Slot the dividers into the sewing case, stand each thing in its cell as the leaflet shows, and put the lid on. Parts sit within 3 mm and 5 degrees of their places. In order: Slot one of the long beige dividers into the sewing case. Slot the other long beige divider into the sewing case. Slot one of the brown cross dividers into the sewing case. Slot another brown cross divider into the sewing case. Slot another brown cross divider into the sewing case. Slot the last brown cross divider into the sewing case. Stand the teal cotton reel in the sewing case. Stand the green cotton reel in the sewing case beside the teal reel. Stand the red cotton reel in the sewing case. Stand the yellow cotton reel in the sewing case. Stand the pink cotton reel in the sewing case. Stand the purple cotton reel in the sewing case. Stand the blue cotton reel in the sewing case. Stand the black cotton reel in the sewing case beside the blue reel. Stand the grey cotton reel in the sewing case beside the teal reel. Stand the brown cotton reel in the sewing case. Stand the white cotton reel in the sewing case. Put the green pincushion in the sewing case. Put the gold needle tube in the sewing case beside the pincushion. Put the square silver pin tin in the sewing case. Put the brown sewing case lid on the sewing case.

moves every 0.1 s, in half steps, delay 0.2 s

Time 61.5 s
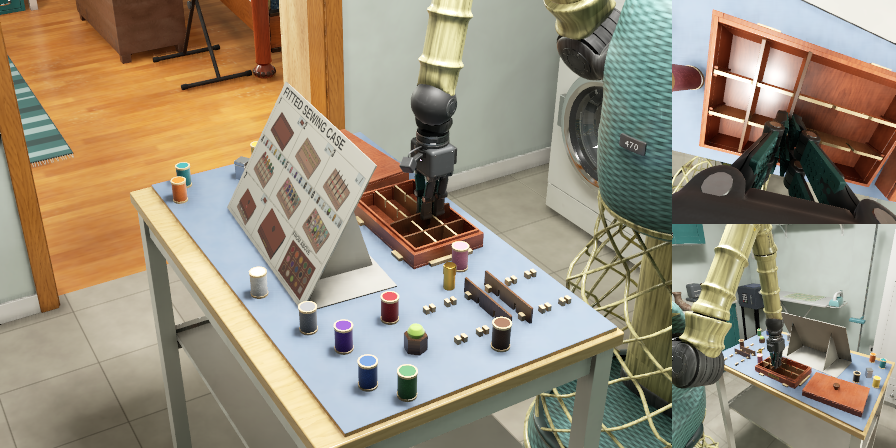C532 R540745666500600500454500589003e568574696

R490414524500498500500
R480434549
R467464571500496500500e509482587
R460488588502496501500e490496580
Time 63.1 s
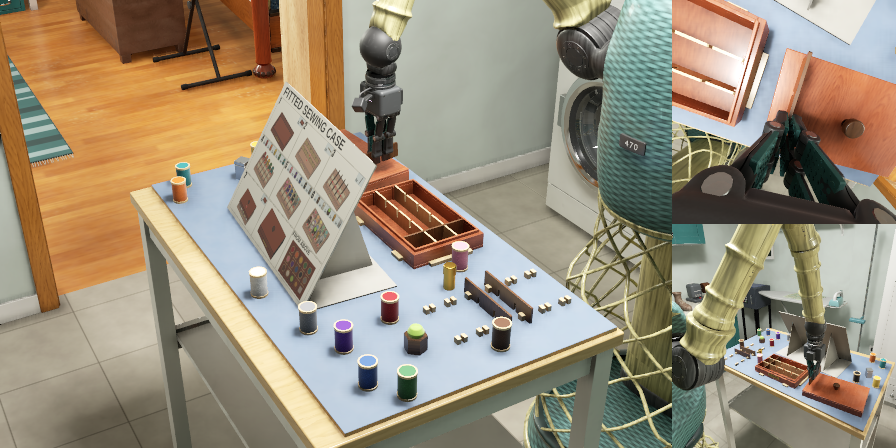C532 R517736717500600500446500584003e565571746

R501516498e486508489
R501514498e488508493
R502512501e486508492
R502514501e483510493
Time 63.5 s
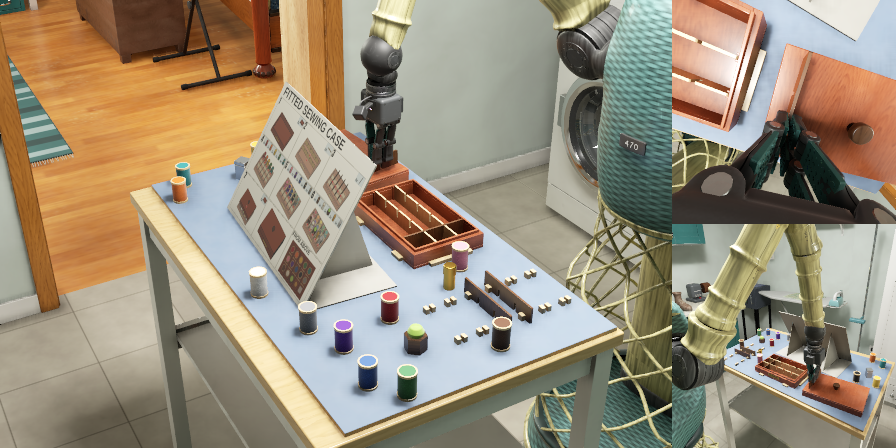C532 R517740717499600500446500584003e561573744

R500512500e487508495
Re491508495
hold
hold
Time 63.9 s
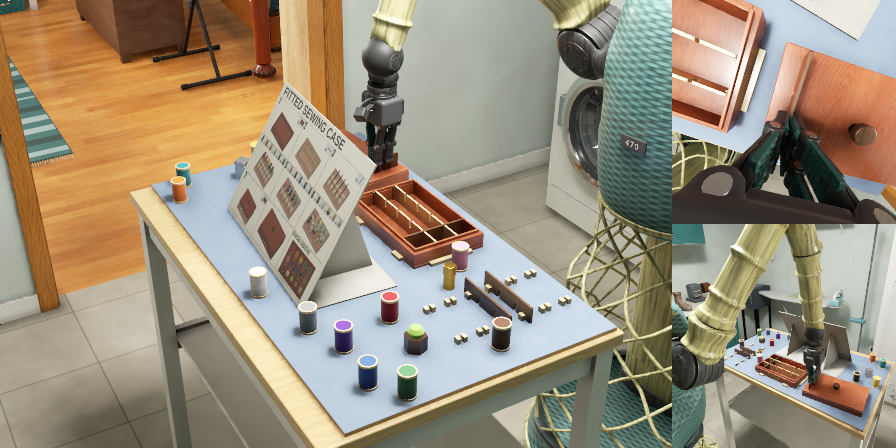C532 R517741718498600499446500584003e560574744

R500488500
R503468495
R515458467501502498500
R531460435500504500500
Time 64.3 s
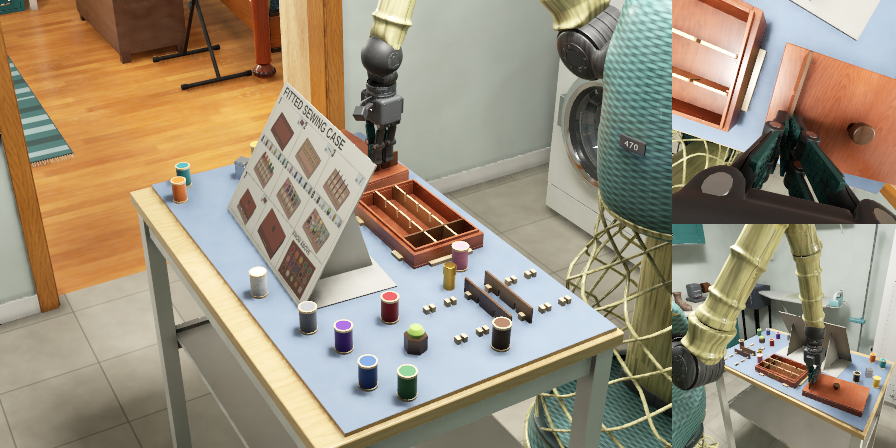C532 R517740718499600500446500584003e561574744

R540476412500504500500
R543490403497504501500
R543498403497504501500
R546498402498506499500
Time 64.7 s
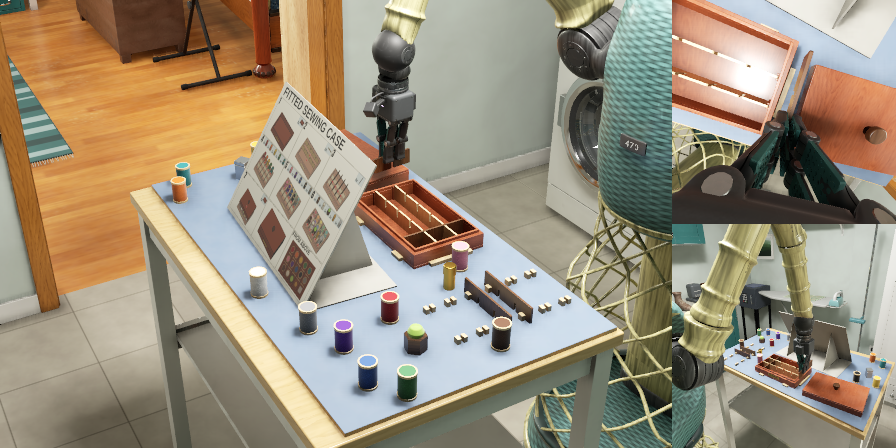C532 R524733703499600501448499586003e569568737

R547500400498506499500
R546502399497504501500
R539506409497504501500
R536512424
